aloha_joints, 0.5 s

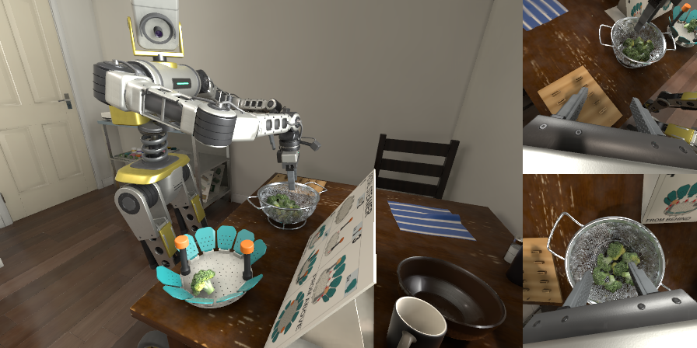R joints 74 13 -87 78 70 -79 66, 495 -4 154, 12 7 -99, 0 -100 -7, 64. L joints 9 69 -15 111 95 -60 -43, 420 277 203, 31 -57 -76, -87 -49 0, 76. Torso joints 464. Base. Camera 548 -780 484, -19 91 -37, 98 21 1
[0.149, 1.202, -0.265, 1.931, 1.650, -1.053, -0.748, 0.69, 1.288, 0.229, -1.524, 1.367, 1.223, -1.387, 1.157, 0.58, 0.464, 0.000, 0.000, 0.000]

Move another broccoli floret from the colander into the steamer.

[0.148, 1.202, -0.265, 1.932, 1.650, -1.053, -0.748, 0.69, 1.193, 0.173, -1.630, 1.279, 0.993, -1.265, 1.236, 0.53, 0.464, 0.000, 0.000, 0.000]
